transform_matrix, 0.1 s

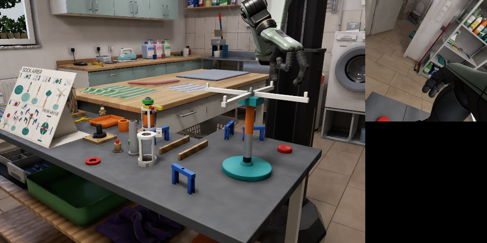R 500 255 265, -1 3 -100, 9 100 3, 63, tips 19 15 149, 30 97 150, 8 98 150, -13 49 79. Base. Camera 1409 692 402, -67 -68 -28, -71 70 0
matrix: -0.996 0.089 -0.014 0.500 0.089 0.996 0.029 0.255 0.017 0.028 -0.999 0.265; gripper: 0.063; thumb: 0.019 0.015 0.149; index: 0.030 0.097 0.150; middle: 0.008 0.098 0.150; ring: -0.013 0.049 0.079
base: 0.000 0.000 0.000

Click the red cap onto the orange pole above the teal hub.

matrix: -0.990 0.141 -0.015 0.474 0.141 0.990 0.026 0.257 0.018 0.024 -1.000 0.221; gripper: 0.064; index: 0.030 0.098 0.150; middle: 0.008 0.097 0.150
